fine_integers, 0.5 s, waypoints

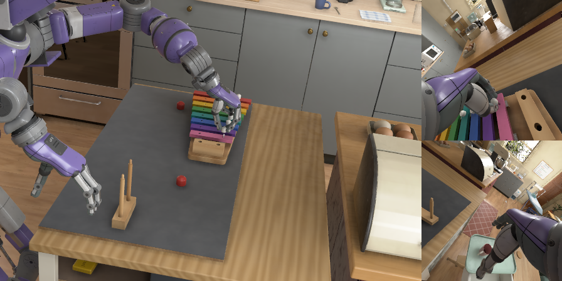R 388 -434 1097, 0 0 -100, 100 0 0, 96, tips 15 -12 123, 21 106 124, 4 106 125, -13 107 122. L 633 234 965, 0 0 -100, -98 -21 0, 9, tips 15 -34 124, 24 -59 125, 6 -58 125, -10 -43 56. Base. Camera 723 -1346 1767, -7 88 -48, 98 14 12
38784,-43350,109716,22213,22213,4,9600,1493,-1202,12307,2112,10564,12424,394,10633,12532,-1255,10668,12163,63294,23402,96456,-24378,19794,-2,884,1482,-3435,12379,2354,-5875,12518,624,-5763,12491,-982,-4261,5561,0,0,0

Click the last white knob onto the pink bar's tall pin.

38785,-43352,109706,22215,22212,10,9600,1492,-1200,12307,2113,10562,12425,393,10631,12533,-1256,10666,12164,63514,23167,95794,-24463,19689,-1,0,1493,-4070,12188,2298,-5456,12415,605,-5387,12310,-979,-4227,5613,-3,-4,-1
